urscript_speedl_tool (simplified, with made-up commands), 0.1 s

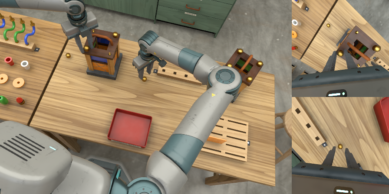R 70 994 560, 0 100 0, -78 0 -63, 40. L -199 844 598, 0 100 0, 83 0 56, 34. Base. Camera 1053, 7 91 40, 100 -8 0

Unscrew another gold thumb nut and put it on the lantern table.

right: speedl(in_tool([0.000, 0.000, 0.000, 0.00, 0.00, 0.00]), a=5)
right: rq_move(176)
left: speedl(in_tool([0.002, 0.003, -0.004, 0.06, -0.06, 2.08]), a=5)
left: rq_move(188)
set_base([0.000, 0.000, 0.00])
